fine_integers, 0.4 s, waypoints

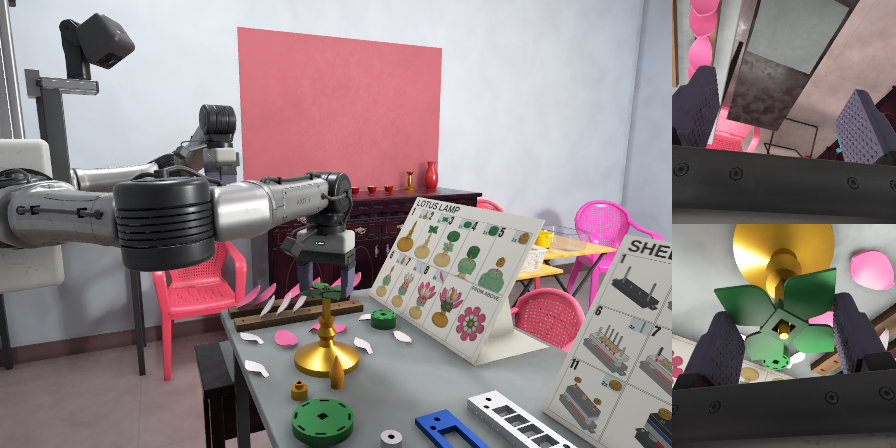R 481 -454 929, 0 0 -100, -55 84 0, 71. L 448 -18 1077, 0 0 -100, 0 100 0, 94. Base. Camera 66 -1083 1178, 56 81 -17, 82 -57 0
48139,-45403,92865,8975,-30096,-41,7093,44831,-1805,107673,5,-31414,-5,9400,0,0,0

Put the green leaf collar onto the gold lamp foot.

48140,-45396,92313,8979,-30102,-29,6121,44839,-1813,107678,4,-31415,-2,9400,0,-5,2
